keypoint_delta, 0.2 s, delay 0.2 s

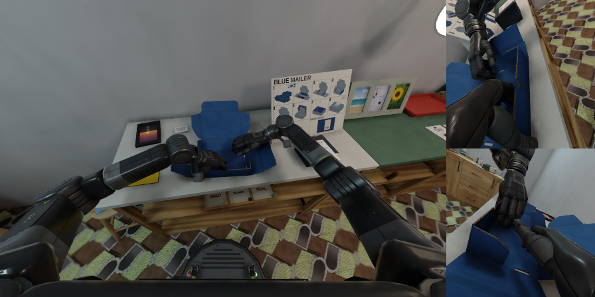R 95 553 416, -34 92 -20, -94 -34 4, 0, tips 64 96 80, 23 80 105, 5 84 111, -13 78 106, -31 68 91. L -42 546 319, -5 100 -2, -88 -5 -47, 76, tips 16 -1 124, 21 -92 125, 4 -92 125, -12 -94 122, -28 -95 107. Base. Head 0 48. Camera 1385, 0 77 64, 100 0 0

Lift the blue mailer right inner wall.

R498513467503500499503501499t500500499i500501500m500500500r500500500l500500501 L501508501489496493497504497t500499500i500499500m500499501r500500500l500500500 B500500500 E500500
